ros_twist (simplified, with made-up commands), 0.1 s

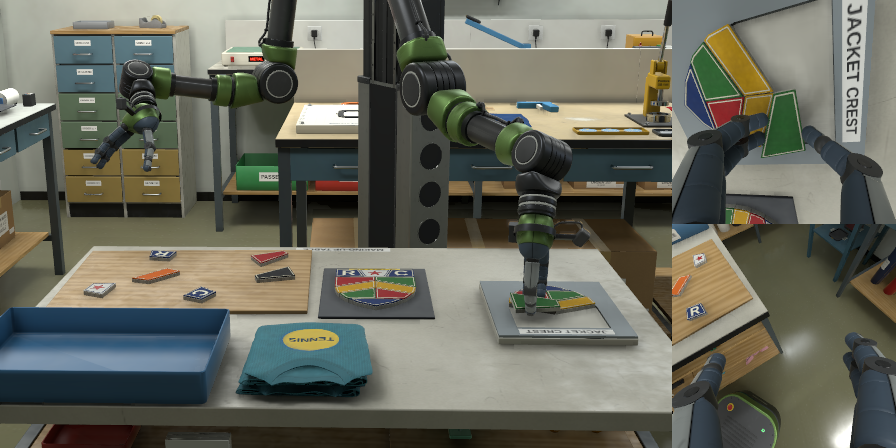R 542 -150 998, 54 36 -76, 52 -85 -2, 126, tips 0 -75 146, 12 74 147, -12 74 147. L 130 785 898, -11 -11 -99, 71 69 -15, 38, tips 0 28 146, 12 -25 146, -12 -27 146. Base. Camera 1111 1886 1435, -46 -84 -27, -87 48 0

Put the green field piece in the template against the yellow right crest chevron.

right_twist: {linear: {x: 0.000, y: 0.000, z: 0.000}, angular: {x: 0.00, y: 0.00, z: 0.00}}
right_gripper: {position: 0.126}
right_thumb: {thumb_x: 0.000, thumb_y: 0.000, thumb_z: 0.000}
right_index: {index_x: 0.000, index_y: 0.000, index_z: 0.000}
right_middle: {middle_x: 0.000, middle_y: 0.000, middle_z: 0.000}
left_twist: {linear: {x: 0.008, y: -0.002, z: -0.021}, angular: {x: 0.03, y: -0.11, z: -0.13}}
left_gripper: {position: 0.022}
left_thumb: {thumb_x: 0.000, thumb_y: 0.000, thumb_z: 0.000}
left_index: {index_x: 0.000, index_y: 0.000, index_z: 0.000}
left_middle: {middle_x: 0.000, middle_y: 0.000, middle_z: 0.000}
cmd_vel: {linear: {x: 0.000, y: 0.000}, angular: {z: 0.00}}
